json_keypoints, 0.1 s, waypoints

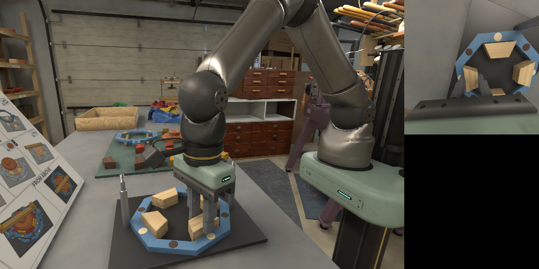R 563 195 38, 0 -1 -100, 44 -90 0, 29. Base. Camera 646 517 293, -24 -93 -27, -97 24 1
{"arm": {"points": [563.3, 195.6, 158.2, 552.1, 216.7, 38.1, 573.7, 172.7, 38.3]}, "base": [0.0, 0.0, 0.000]}

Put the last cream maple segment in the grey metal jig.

{"arm": {"points": [562.3, 194.7, 154.8, 554.5, 211.8, 34.8, 571.0, 177.6, 34.9]}, "base": [0.0, 0.4, 0.000]}
